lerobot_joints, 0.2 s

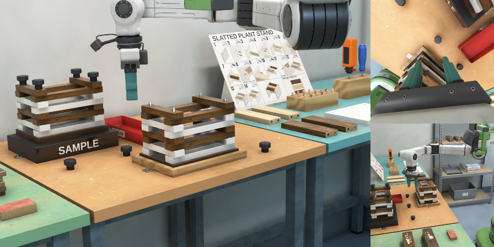R joints 26 90 -88 75 -91 93 -14, 875 139 978, -1 0 -100, 89 -45 0, 48. Torso joints 387. Base. Camera -577 856 1280, 83 -50 -23, -52 -85 -3
{"j1.pos": 25.6, "j2.pos": 90.0, "j3.pos": -87.7, "j4.pos": 74.6, "j5.pos": -90.5, "j6.pos": 92.6, "j7.pos": -14.2, "grip.pos": 51, "t1.pos": 387.3, "forward.pos": 0.0, "left.pos": 0.0, "turn_left.pos": 0.0}

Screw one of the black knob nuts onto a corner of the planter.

{"j1.pos": 23.0, "j2.pos": 87.0, "j3.pos": -89.9, "j4.pos": 68.3, "j5.pos": -92.8, "j6.pos": 88.6, "j7.pos": -41.9, "grip.pos": 51, "t1.pos": 387.3, "forward.pos": 0.0, "left.pos": 0.0, "turn_left.pos": 0.0}
